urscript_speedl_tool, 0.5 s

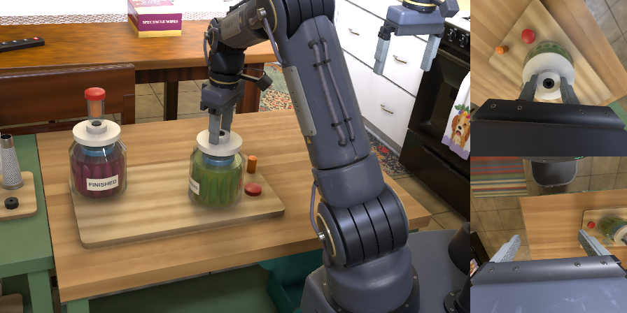R 379 368 1026, 0 100 0, -93 0 -38, 110. L 16 553 1016, 0 100 0, -46 0 -89, 42. Base. Camera 736, 5 51 86, 100 -9 0

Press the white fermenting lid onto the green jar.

speedl(in_tool([0.001, 0.000, 0.000, 0.00, 0.00, 0.00]), a=5) # right
rq_move(0) # right
speedl(in_tool([0.001, -0.001, 0.000, 0.00, 0.00, 0.00]), a=5) # left
rq_move(128) # left
set_base([0.000, 0.000, 0.000])
